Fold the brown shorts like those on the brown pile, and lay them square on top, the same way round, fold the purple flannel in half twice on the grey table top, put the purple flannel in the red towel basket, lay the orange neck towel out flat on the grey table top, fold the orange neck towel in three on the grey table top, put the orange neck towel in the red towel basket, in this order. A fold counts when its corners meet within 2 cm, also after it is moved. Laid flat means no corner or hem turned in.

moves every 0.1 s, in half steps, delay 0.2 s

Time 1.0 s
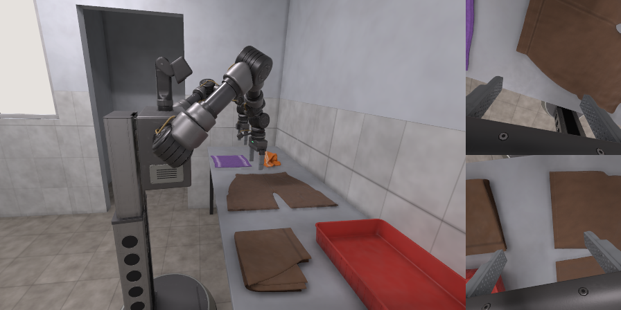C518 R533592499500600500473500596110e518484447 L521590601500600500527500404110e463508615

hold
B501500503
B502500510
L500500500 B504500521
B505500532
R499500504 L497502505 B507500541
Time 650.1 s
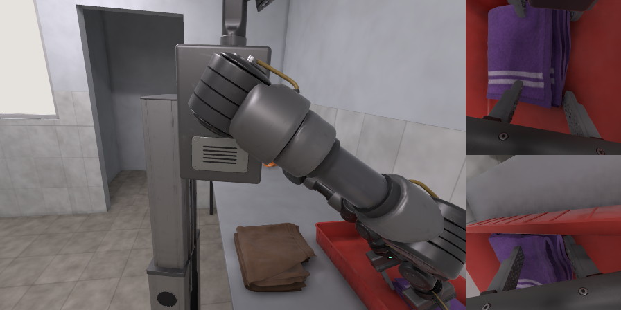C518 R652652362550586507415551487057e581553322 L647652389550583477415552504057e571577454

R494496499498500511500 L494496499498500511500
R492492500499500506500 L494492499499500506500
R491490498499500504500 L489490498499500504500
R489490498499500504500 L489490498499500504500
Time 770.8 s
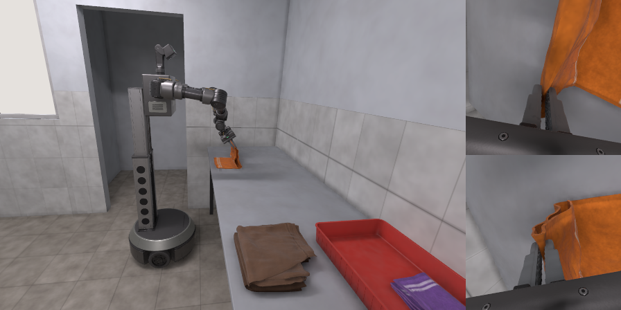C518 R512620666556582508419557488006e481523611 L505620715556582509419557488007e459523759

R477516497500500492500 L477514497502500491500
R477518497500500492500 L479518498500500492500
R479518498502500489500 L479518498500500492500
R479518498502500489500 L479518498500500492500
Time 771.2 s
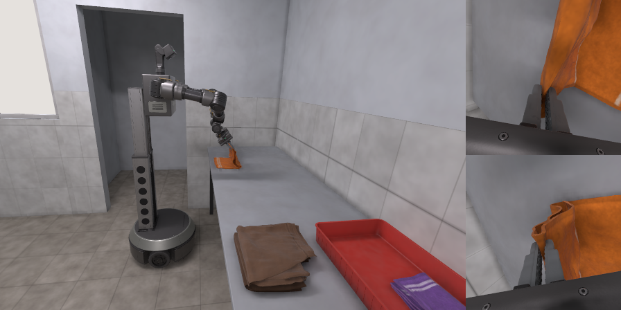C518 R508622665561579509422562489006e480527611 L500622715561579510422562489007e459527758

R479518498500500492500 L479518498502500491500
R485514497501500494500 L485514499502500491500
R491510498 L491510498
R496504499500500498500 Le497512505
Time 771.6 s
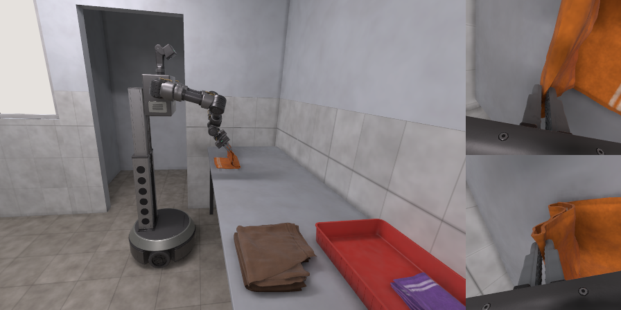C518 R504626665566575509426567489006e479532612 L496626715565575510426566489007e458531757

L498502500
hold
R500500500
hold
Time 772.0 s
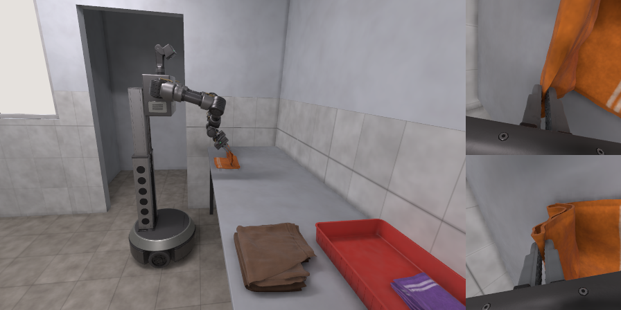C518 R502627664567574509427568489006e479534613 L495627714567573511427568489007e457534757

hold
hold
hold
hold
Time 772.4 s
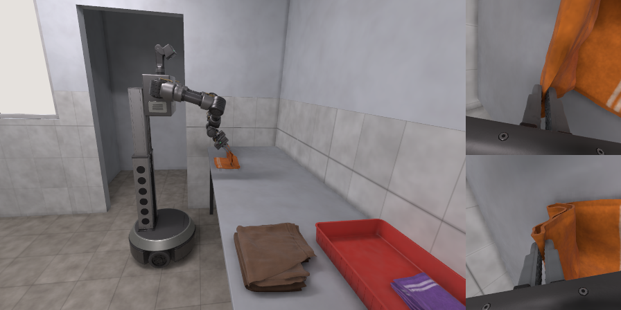C518 R502627664567574509427568489006e479534613 L495627714567573511427568489007e457534757

R502496502 L502496502
R506492501500500502500 L506492501500500502500
R515486501499500506500 L513486502499500506500
R521482502500500508500 L519482502498500509500
R523480503498500509500 L523480503498500509500
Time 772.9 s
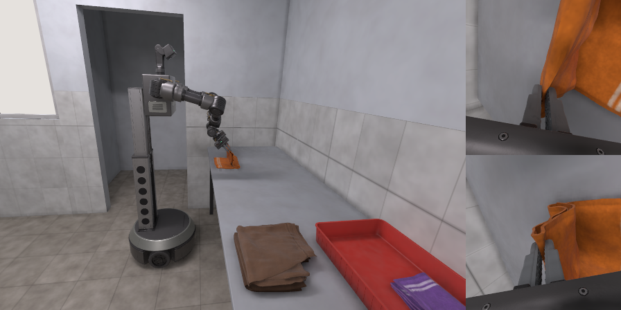C518 R503626665566574509427567489006e479533613 L496626715566574510427567489007e457533758

R523480503498500509500e506472499 L523480503498500509500
R523480503498500509500e506472499 L526480505500500510500
R523480503500500510500e504472497 L524480505500500510500
R525480503500500510500 L525480503500500510500
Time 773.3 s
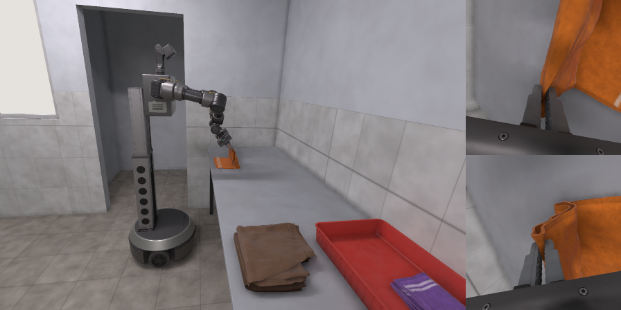C518 R508623665562578508423563488006e480529612 L500623715562578509423563488007e458529759

R525480503498500511500 L525480503498500511500
R525480503498500511500 L525482503498500511500
R525480503498500511500 L525480503498500511500
R525482503498500513500 L525480503498500511500
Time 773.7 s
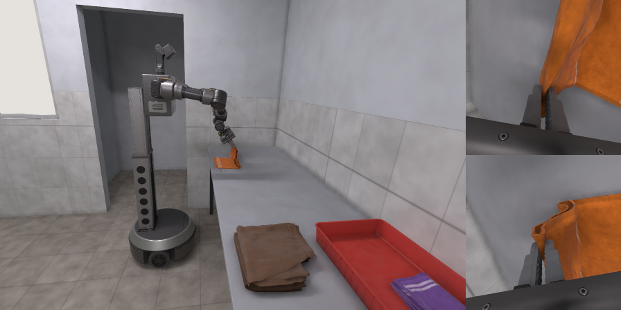C518 R513619666557582508419557488006e481524611 L505619716556582509419557488007e459524760

R525482503498500513500 L525482503498500511500
R525484503498500513500 L526484505498500511500
R525486503498500511500 L526486505498500511500
R527488505498500511500 L527488505498500511500e505480485
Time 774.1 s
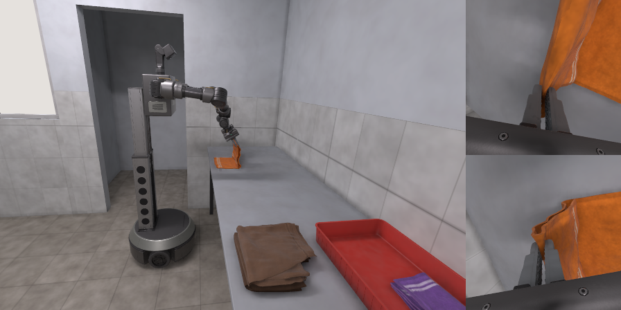C518 R518615667550586507414550488006e481520611 L510616717550586508415551488007e459521760

R530488506500500508500 L527490505498500511500e505484485
R529490504500500508500 L529490504500500510500
R529492504500500508500 L529490504500500508500
R523494503500500508500 L523492502499500506500
